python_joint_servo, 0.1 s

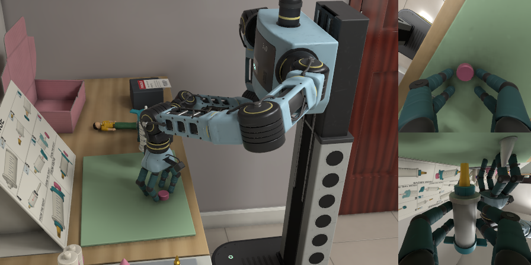R joints -8 -8 -24 112 -123 39 28, 468 98 122, 58 82 0, -82 58 0, 36, tips 19 -26 130, 19 26 131, -19 26 131, -19 -25 131. L joints 92 55 -107 107 86 -75 -91, 454 229 24, 0 0 -100, 80 59 0, 37, tips 19 26 131, 19 -27 131, -19 -26 131, -19 26 131. Torso joints 681. Base. Camera 564 1358 851, -16 -85 -50, -98 18 2
right.servo_j([-0.134, -0.134, -0.414, 1.952, -2.155, 0.677, 0.496])
right.gripper.move(0.036)
right.move_thumb(0.019, -0.026, 0.130)
right.move_index(0.019, 0.026, 0.131)
right.move_middle(-0.019, 0.026, 0.131)
right.move_ring(-0.019, -0.025, 0.131)
left.servo_j([1.598, 0.953, -1.863, 1.863, 1.504, -1.307, -1.588])
left.gripper.move(0.037)
left.move_thumb(0.019, 0.026, 0.131)
left.move_index(0.019, -0.027, 0.131)
left.move_middle(-0.019, -0.026, 0.131)
left.move_ring(-0.019, 0.026, 0.131)
torso.move(0.681)
base.move(0.000, 0.000, 0.000)

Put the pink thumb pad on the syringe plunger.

right.gripper.move(0.021)
right.move_thumb(0.020, 0.002, 0.119)
right.move_index(0.017, -0.018, 0.106)
right.move_middle(-0.021, -0.019, 0.104)
right.move_ring(-0.021, 0.019, 0.105)
left.gripper.move(0.017)
left.move_thumb(0.019, 0.014, 0.131)
left.move_index(0.019, -0.015, 0.131)
left.move_middle(-0.019, -0.014, 0.131)
left.move_ring(-0.019, 0.014, 0.131)
